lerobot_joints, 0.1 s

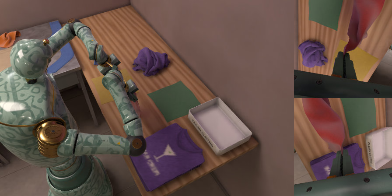R joints 78 27 -60 123 115 -145 48, 461 -93 1075, 45 4 -89, 90 -3 44, 3. L joints 104 34 -87 124 112 -115 40, 455 111 1079, 42 3 -90, -90 -5 -43, 2. Torso joints 336. Base. Camera 198 -813 1984, 27 58 -77, 89 -45 -3
{"right_j1.pos": 78.1, "right_j2.pos": 27.2, "right_j3.pos": -60.5, "right_j4.pos": 123.2, "right_j5.pos": 115.4, "right_j6.pos": -144.8, "right_j7.pos": 48.1, "right_grip.pos": 2, "left_j1.pos": 104.2, "left_j2.pos": 34.0, "left_j3.pos": -87.2, "left_j4.pos": 123.6, "left_j5.pos": 111.7, "left_j6.pos": -114.9, "left_j7.pos": 39.7, "left_grip.pos": 2, "t1.pos": 336.2, "forward.pos": 0.0, "left.pos": 0.0, "turn_left.pos": 0.0}

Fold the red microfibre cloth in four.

{"right_j1.pos": 82.3, "right_j2.pos": 27.8, "right_j3.pos": -63.6, "right_j4.pos": 122.2, "right_j5.pos": 119.0, "right_j6.pos": -144.2, "right_j7.pos": 47.3, "right_grip.pos": 4, "left_j1.pos": 103.2, "left_j2.pos": 34.9, "left_j3.pos": -86.6, "left_j4.pos": 124.8, "left_j5.pos": 111.0, "left_j6.pos": -114.4, "left_j7.pos": 37.8, "left_grip.pos": 0, "t1.pos": 336.3, "forward.pos": -0.1, "left.pos": 0.0, "turn_left.pos": 0.0}
